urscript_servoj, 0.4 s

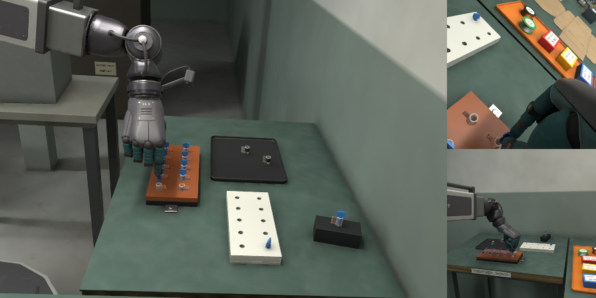R joints 18 79 48 -32 -75 87, 545 -249 69, 1 10 -99, -12 -99 -10, 0, tips 23 40 122, 21 55 121, 6 29 74, -7 27 66, -18 29 66. Torso joints 679. Base. Camera 449 -970 495, 27 84 -46, 96 -28 7
servoj([0.3108, 1.3795, 0.048, -0.5534, -1.3150, 1.5099])
rq_move(255)
set_thumb([0.023, 0.040, 0.122])
set_index([0.021, 0.055, 0.121])
set_middle([0.006, 0.029, 0.074])
set_ring([-0.007, 0.027, 0.066])
set_little([-0.018, 0.029, 0.066])
set_torso([0.679])
set_base([0.000, 0.000, 0.0000])

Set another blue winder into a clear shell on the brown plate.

servoj([0.3147, 1.3545, 0.048, -0.5479, -1.2822, 1.5065])
set_thumb([0.023, 0.042, 0.122])
set_index([0.021, 0.052, 0.119])
set_ring([-0.008, 0.026, 0.067])
set_little([-0.016, 0.029, 0.065])
